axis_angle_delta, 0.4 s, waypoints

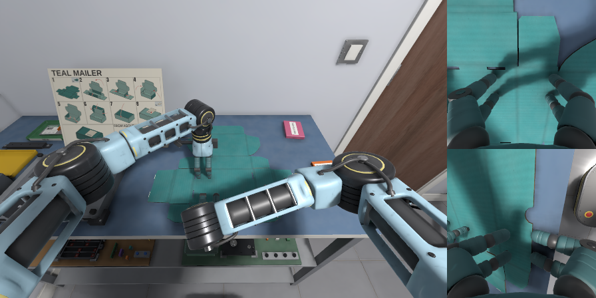R 372 39 850, 46 0 -89, -89 0 -46, 26, tips 19 -22 109, 19 20 106, -19 20 106, -19 -23 109. L 564 67 866, 0 0 -100, 100 0 0, 81, tips 19 50 131, 19 -47 131, -19 -47 131, -19 49 130. Base. Head 0 45. Camera 127 0 1381, 71 0 -70, 0 -100 0

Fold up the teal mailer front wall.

right position: 0.7 -0.1 -0.3; rotation: -0.47 0.27 0.84 0.7; gripper: 3.2; thumb: 0.0 0.0 0.0; index: 0.0 0.6 0.5; middle: 0.0 0.7 0.6; ring: 0.0 0.0 0.0
left position: 0.0 0.0 -1.5; rotation: 0.11 -0.73 -0.68 0.4; gripper: 8.1; thumb: 0.0 -0.3 0.1; index: 0.0 -0.3 0.1; middle: 0.0 -0.3 0.1; ring: 0.0 -0.1 0.0
base: 0.0 0.0 0.0
head: -0.1 0.0
